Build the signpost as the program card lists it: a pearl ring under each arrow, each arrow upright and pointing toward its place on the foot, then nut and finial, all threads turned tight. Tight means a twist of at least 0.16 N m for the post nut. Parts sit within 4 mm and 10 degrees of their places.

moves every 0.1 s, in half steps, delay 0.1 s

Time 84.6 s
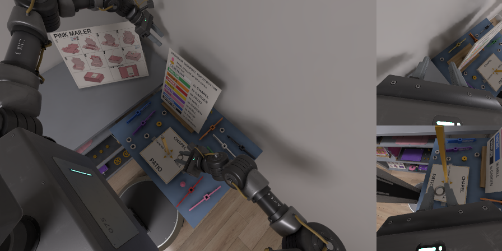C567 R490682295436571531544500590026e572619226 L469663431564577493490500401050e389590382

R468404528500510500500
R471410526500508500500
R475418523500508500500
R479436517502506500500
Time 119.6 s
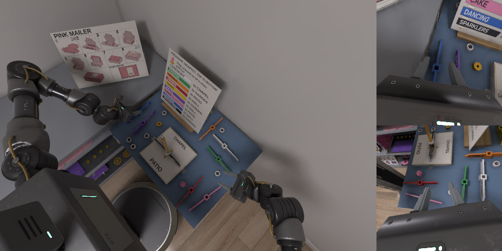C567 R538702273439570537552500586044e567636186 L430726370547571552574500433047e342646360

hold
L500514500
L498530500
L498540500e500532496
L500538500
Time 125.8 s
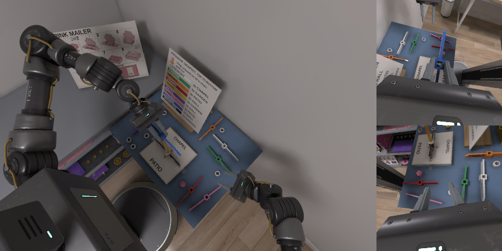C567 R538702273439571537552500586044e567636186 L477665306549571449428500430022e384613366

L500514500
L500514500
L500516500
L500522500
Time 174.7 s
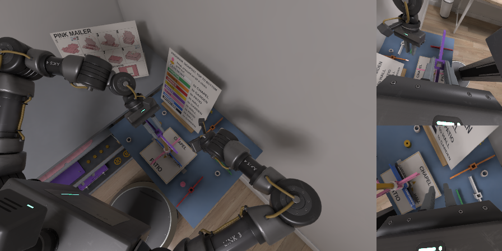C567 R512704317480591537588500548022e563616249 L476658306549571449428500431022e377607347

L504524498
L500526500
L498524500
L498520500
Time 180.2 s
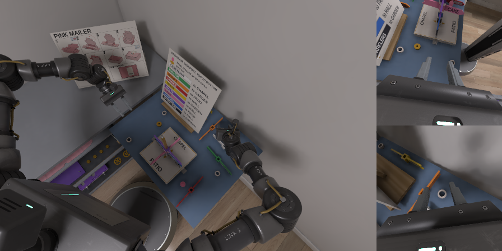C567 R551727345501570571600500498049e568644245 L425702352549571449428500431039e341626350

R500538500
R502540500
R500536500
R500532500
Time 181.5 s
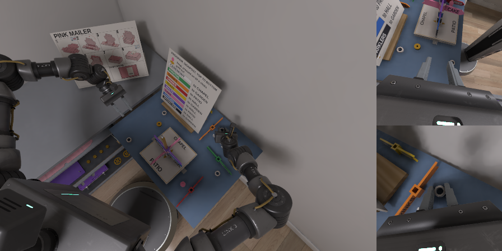C567 R551737345501570571600501498026e566651247 L425702352549571449428500431039e341626350

R500496500
R500482500
R500464498
R494452496500496500500
R486448491500494500500
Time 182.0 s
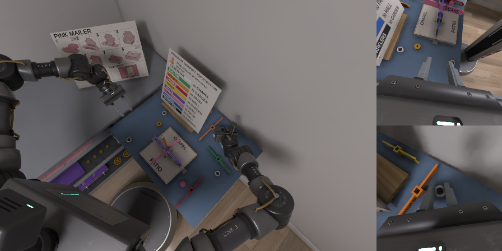C567 R551733345501570571600501498026e567647245 L426702352549571449428500431039e341626350

R471446482498488500500
R453440473498480500500
R438432467500472500500e513452473
R428426460500468500500
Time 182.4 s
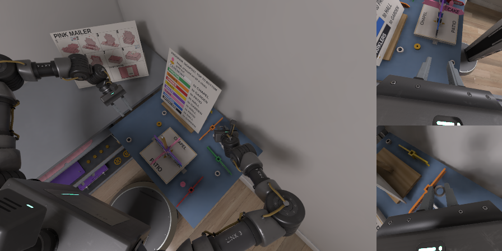C567 R544721340494571570600500509026e570639240 L426702352549571449428500431039e341626350

R426424456500468500500
R424424456500468500500
R426424456500468502500
R424424456500466502500
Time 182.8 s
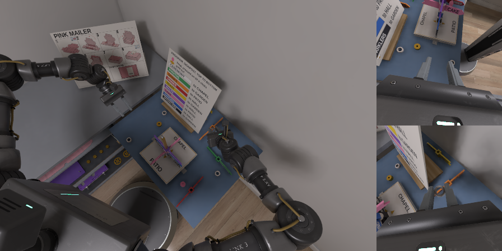C567 R529706331479571568595500530026e572630233 L425702352549571449428500431039e341626350

R424422456500466500500e499450480
R422422456498466500500
R424424456498466500500
R424424456500468500500
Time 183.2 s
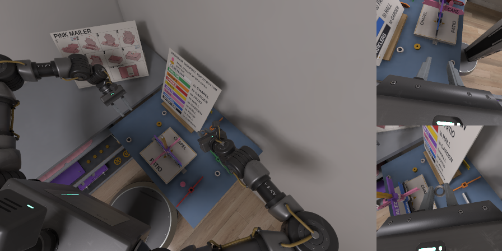C567 R514690322463571561586500552026e571621230 L425702352549571449428500431039e341626350

R424424454500468502500
R426424452500466502500
R426424454498466500500e488450497
R426424454498468500500e484448501
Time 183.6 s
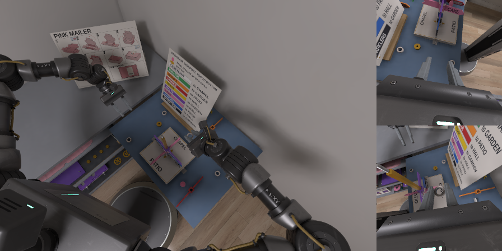C567 R499674312450570551571500570026e570612228 L426702352549571449428500431039e341626350

R430430458500470500500e484452501
R440438461500472502500
R454450469500478502500
R467464478500484500500
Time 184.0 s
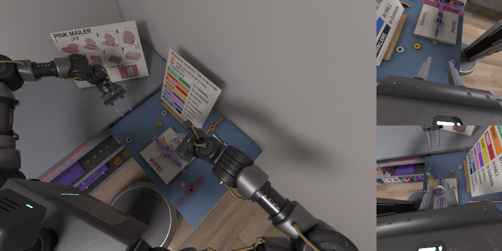C567 R485661304441571539556500583026e567604228 L425702352549571449428500431039e341626350

R483482489500492500500
R492492496
hold
hold
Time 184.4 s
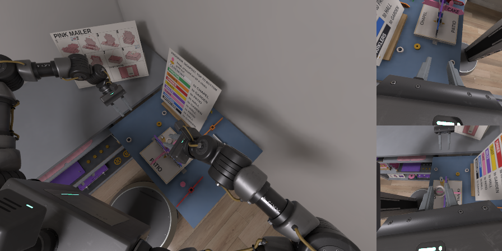C567 R482657301439571536552500586026e566602228 L425702352549571449428500431039e341626350

hold
R485502515
R470502528
R462504536
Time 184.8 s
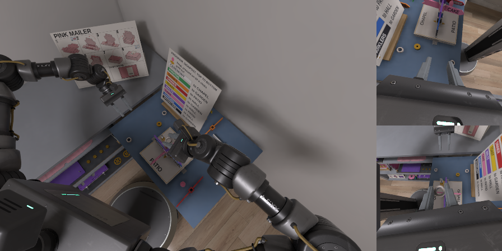C567 R479657304439571536552500586026e565602232 L426702351549571449428500431039e341626350

R464506532
R477512521
R492520508
R500526500
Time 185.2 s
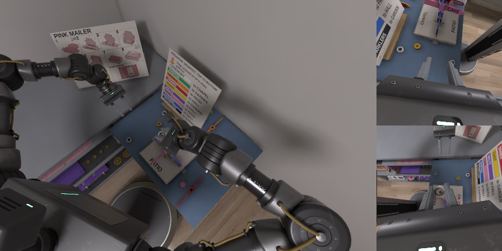C567 R474660309439571536552500586026e562602240 L425702352549571449428500431039e341626350

R500528498e504510506
R500524500e500506506
R498520500
R500516500
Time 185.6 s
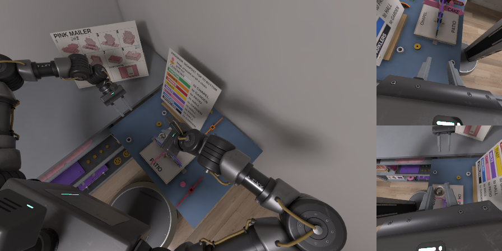C567 R474665309439571537552500586026e562604241 L425702352549571449428500431039e341626350

R500514500
R502514500
R502516500
R500524500
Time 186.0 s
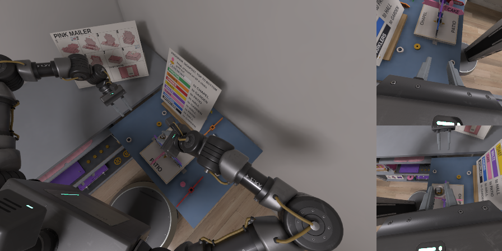C567 R474668309439571536552500586025e563606242 L425702352549571449428500431039e341626350

R500536500
R500554500
R500570500
R500578500e507550520
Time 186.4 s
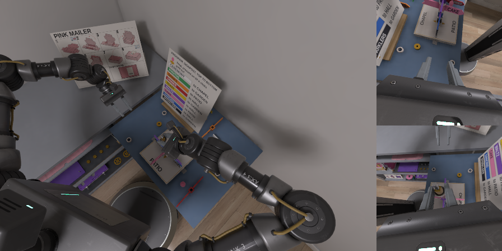C567 R474678309439571536552500586025e564613245 L425702352549571449428500431039e341626350

R500578500e503546520
R500580500
R500576500
R500566500
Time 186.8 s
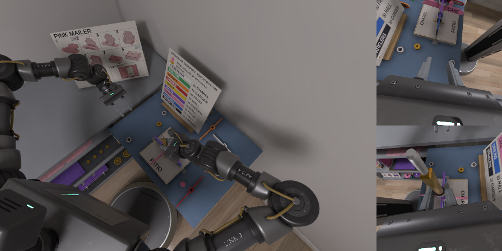C567 R474694309439571536552500586025e564623249 L425702352549571449428500430039e341626350

R502550500
R500534500
R500522500
R500512500
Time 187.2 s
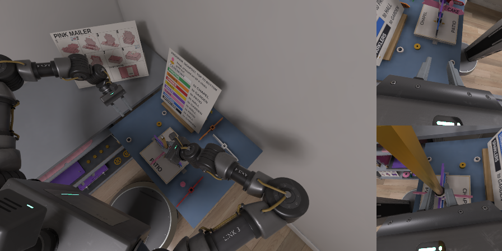C567 R474703309439571537552500586025e564630251 L425702352549571449428500430039e341626350

R500504500500500500519
hold
hold
hold
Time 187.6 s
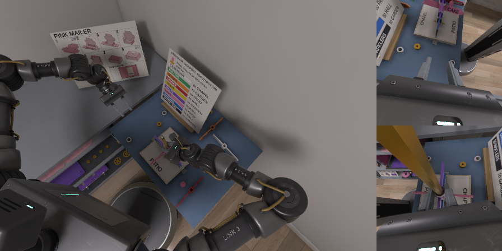C567 R474703309439571537552500586039e565630251 L425702352549571449428500431039e341626350

hold
hold
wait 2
R513486491 L484488497
R525474485 L468476496
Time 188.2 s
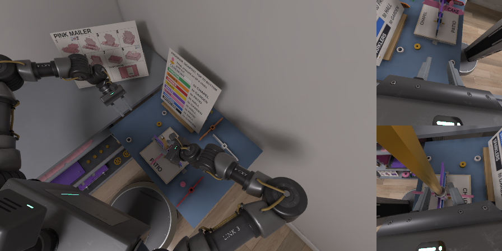C567 R475703308439571536552500586044e565630250 L425702352549571449428500431039e340626350

R533466482e518472457 L448460493
R539470484500502500500e516474455 L436450491
R554478493500506500500 L426442490
R570488504500510500497 L422442490
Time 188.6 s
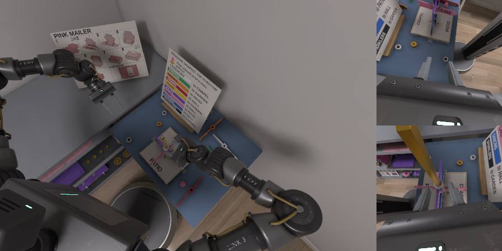C567 R484697306440571538553500585044e569625240 L412692350549571450428500430039e328620345

R587494517500514500500 L428444492
R599498527500516500496 L434450493
R604502538500520500500 L448460493
R602504547500522500500e505500476 L464472496
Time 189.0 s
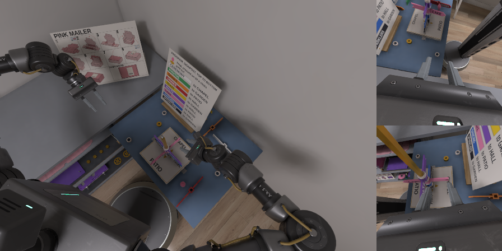C567 R503696311444570544562500578039e573626229 L399682348549571450428500430039e317615338

R593504551500522500500 L482486499
R581504550500520498500 L494496500
R562504541500516498500 L500500500
R543502528500510500497
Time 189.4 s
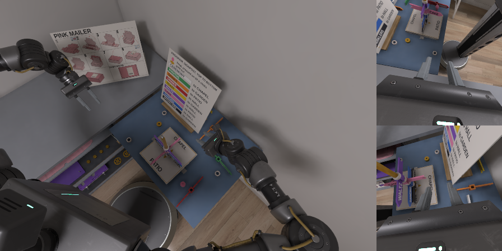C567 R519697321451571551572500569039e573627228 L397680348549571449428500430039e315614337

R521500515500506500497
R506500504500502500497
hold
R500498500
hold
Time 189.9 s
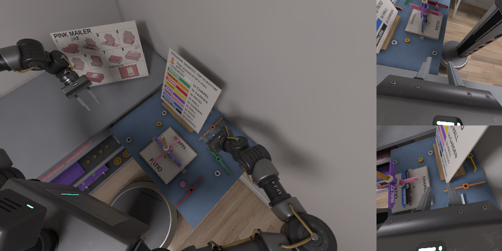C567 R522697323452570552574500567036e573627229 L396680348549571449428500431039e315614337

hold
hold
R498504500 L500504500
R500516500e500514502 L500516500e502510498
R500534500e500532500 L500532500e500528498
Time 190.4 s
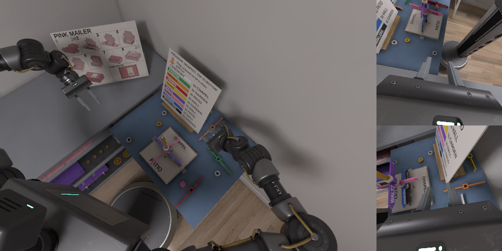C567 R522697323452570552574500567036e573628229 L397680348549571449428500431039e316615337

R500548500e500546500 L500546500e500544500
R500556500e500550502 L500554500e500550502
R500552500e500548500 L500552500e500548502
R500548498e500546500 L500548500e500546500
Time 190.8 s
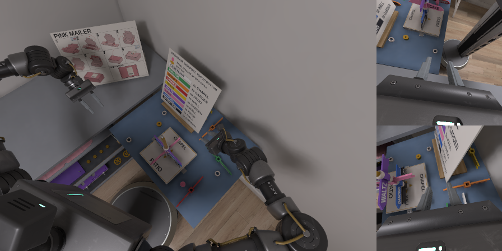C567 R522707323452570552574500567036e573638229 L397691348549571449428500431039e316624337

R500542500e500544498 L500544500e500544500
R500538500e500542498 L500538498e498542498
R500524500e500532498 L500524500e498532498
hold
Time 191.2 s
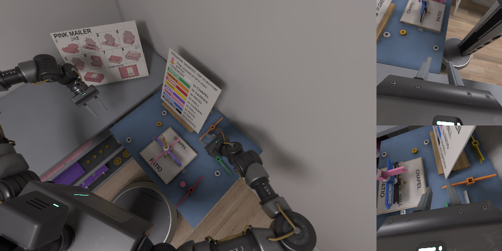C567 R522716323452570552574500567036e573646229 L397699348549571449428500431039e316633337

hold
hold
hold
hold
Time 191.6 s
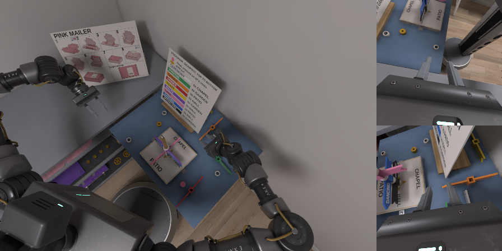C567 R522716323452570552574500567036e573646229 L397699348549571449428500430039e316633337

R511506519500504500500
R524510541500508500500
R537516564500512500500
R546518581500514500500
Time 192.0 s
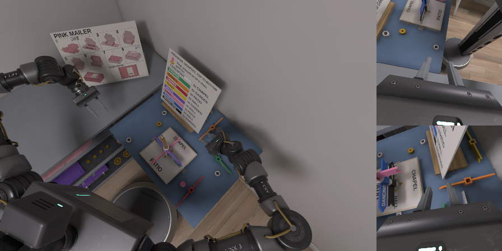C567 R525718328454570554576500565036e571648234 L397699348549571449428500431039e316633337

R545518591500514498500
R539518592500512498500
R527518590500512500500
R517516587500510500500e464512574
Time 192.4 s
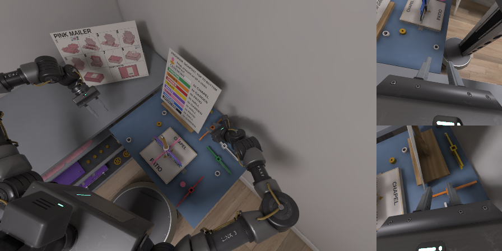C567 R533721346459571557582500558036e566651248 L397699348549571449428500430039e316633337

R510514585
R504514582500504498500
R498514578
R496512574502504500500
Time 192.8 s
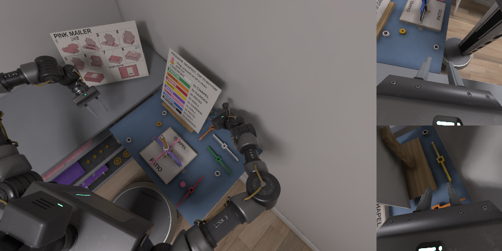C567 R535725363461571559584501554036e557654263 L397700348549571449428500431039e316633337

R497510560
R498506542
R499502522
R500500508
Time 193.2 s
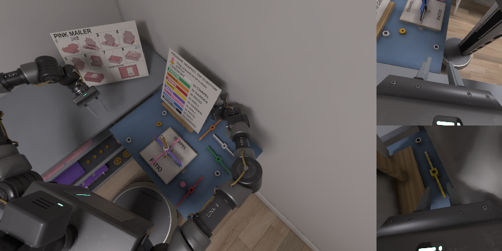C567 R534726375462571560585501553036e550657272 L397700348549571449428500431039e316633337

hold
L500500498
hold
R502508500
R500520500
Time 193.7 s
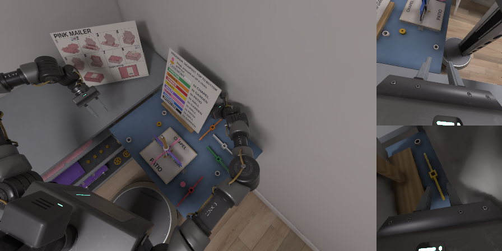C567 R534727375462570560585500553036e550658272 L397700348549571449428500431039e316633337

R500534500
R498540500
R498538500
R498536502500500500500
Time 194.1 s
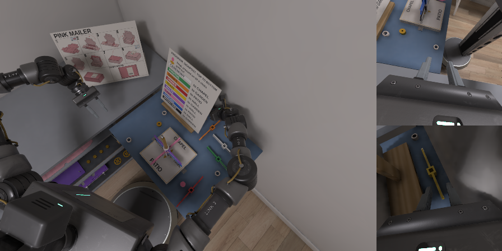C567 R534734375462571560585500553036e548663273 L397700348549571449428500430039e316633337

R498526502
hold
hold
hold
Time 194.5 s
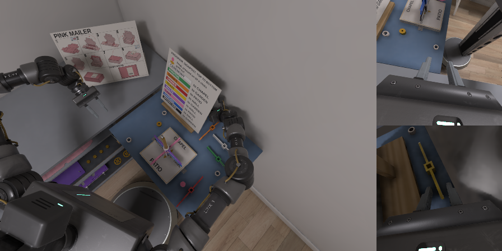C567 R533737375462571560585500553036e548665273 L397700348549571449428500430039e316633337

R500498498500500500464
hold
hold
hold
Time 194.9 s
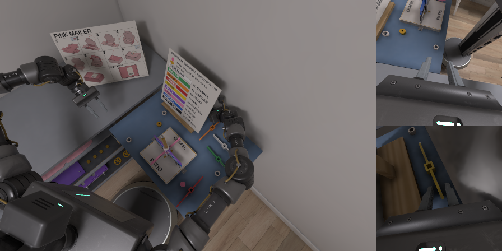C567 R534737375462571560585500553015e548665273 L397700348549571449428500431039e316633337

hold
R500500500
R500490500
R500472500
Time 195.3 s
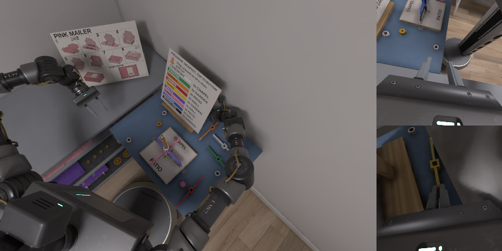C567 R533737375462571560585500553005e548665273 L397700348549571449428500431039e316633337

R502456494
R503452484500498500500
R506458464500496500500
R511468441500492500500
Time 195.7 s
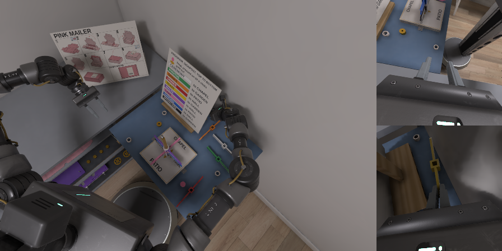C567 R534728372462571560584500554005e552658269 L396700348549571449428500431039e316633337

R512478433500490502500
R509482442500490502500
R502488462
R499494484
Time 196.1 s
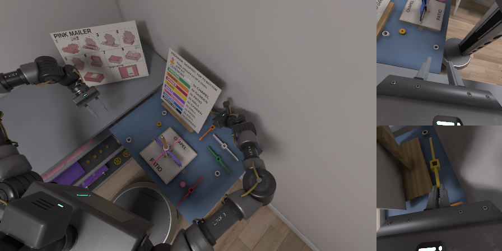C567 R536724361458570557581500559005e560654259 L397699348549571449428500431039e316633337

R498500496
hold
hold
hold
B500500494
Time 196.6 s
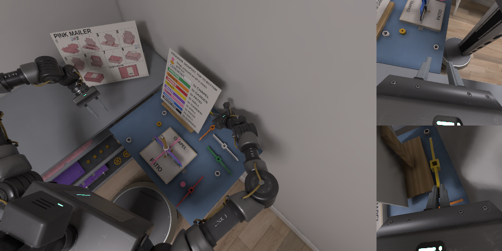C567 R536724360458571557581500559005e560653259 L397700348549571449428500431039e316633337

B500500484
B500500470
R504500496 B500500459
L504498498 B500500448
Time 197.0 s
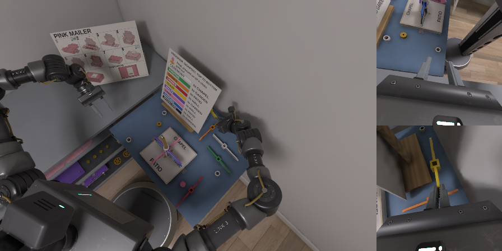C567 R546724351463571560585500553005e563653248 L406700349545571446423500436039e325633344

R504498496 B500500439
L502500500 B500500431
B500500425
B500500421
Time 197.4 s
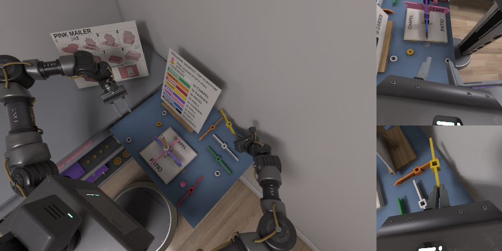C567 R570724323475571566594500535005e566653219 L432700348534571438412500452039e351633359

R500500498 B500500419
R500500498 L500498498 B500500419
B500500421
B500500424
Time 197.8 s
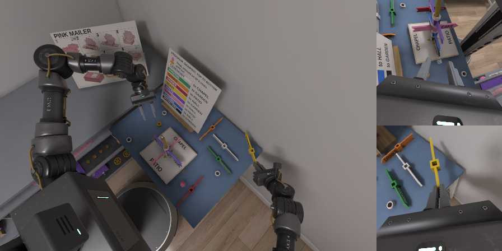C567 R591724283491571570599500512005e563653183 L463699340518571432403500474039e387633370

L500500500 B500500431
R498498502 B500500436
B500500446
B500500456
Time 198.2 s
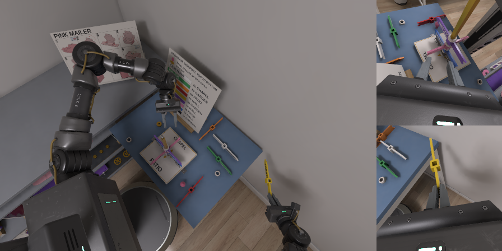C567 R600724249504571571600500494005e554653156 L485700329505571430400500492039e416633372

L498500502 B500500468
R498498504 L496500502 B500500480
B500500491
R498500506 L496500502
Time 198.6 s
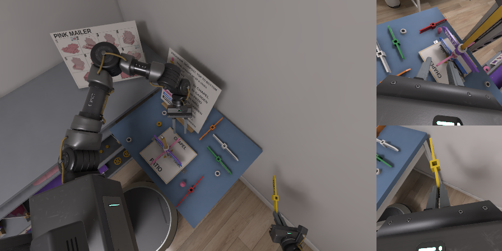C567 R602724237509571570599500487005e550653147 L492700324501571429400500499039e426633372

R500500504
L500500502
hold
hold
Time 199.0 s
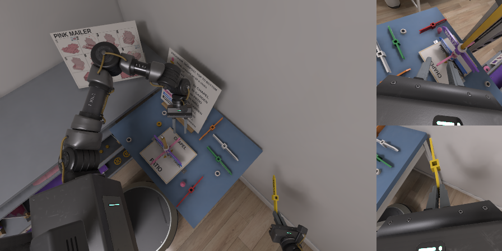C567 R602724238509571570599500487005e550653148 L492700325501571429400500499039e426633372

hold
R483488483500498500500
R466474466500496500500
R446458457500490500500
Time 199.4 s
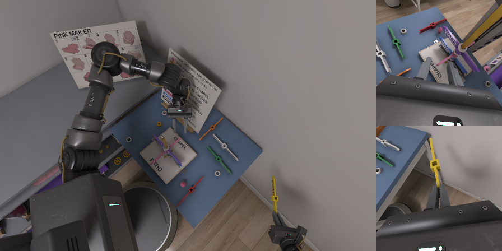C567 R599722235508571570599500488005e549651143 L492700325501571429400500499039e426633372

R432448460502484500500
R420440468502480500500
R413436475500480500500
R408430489500480500500
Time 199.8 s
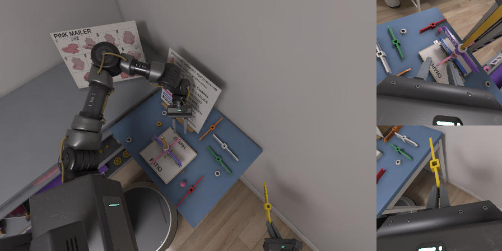C567 R584711227500570571600500500005e544644130 L492700325501571429400500499039e426633372

R408428501500480502500
R413430513500480502500
R417432524500480502500e488456497
R416430534500480500500
